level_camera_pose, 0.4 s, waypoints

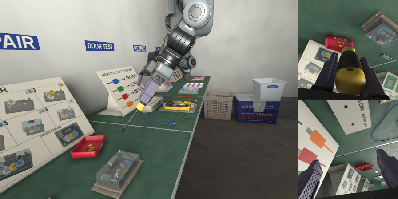R -35 159 993, -33 79 -52, 85 0 -53, 94. L -24 125 510, -60 80 0, 5 4 -100, 36. Base. Camera 320, -2 25 97, 100 7 0
R491540498467579448585500447094 L494531377440580500505504400036 B500500500

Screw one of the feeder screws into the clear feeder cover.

L482525367471596499512503401000
